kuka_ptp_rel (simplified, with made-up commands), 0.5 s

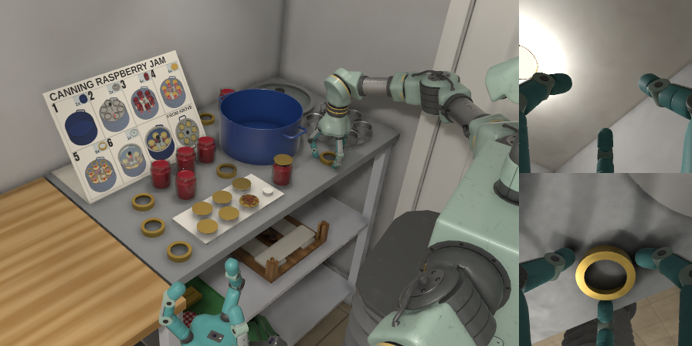R joints 82 55 -99 57 -111 88 -42, 547 -515 16, 0 0 -100, -95 -33 0, 67, tips 0 -42 147, 36 21 147, -36 21 147. L joints 44 77 -81 123 -3 151 -33, 298 389 395, 0 0 100, 14 -99 0, 73, tips 0 45 147, 39 -22 146, -38 -23 146. Torso joints 379. Base. Camera 13 773 926, 42 -70 -58, -83 -55 6

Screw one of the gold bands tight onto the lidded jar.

R: PTP_REL {A1 -0.01, A2 -0.03, A3 -0.01, A4 -0.07, A5 0.02, A6 0.00, A7 -0.03}
R: GRIP(51.3)
R: SET_thumb({thumb_x 0.0, thumb_y 7.8, thumb_z -0.4})
R: SET_index({index_x -5.6, index_y -3.0, index_z -0.3})
R: SET_middle({middle_x 5.0, middle_y -2.9, middle_z 0.2})
L: GRIP(73.7)
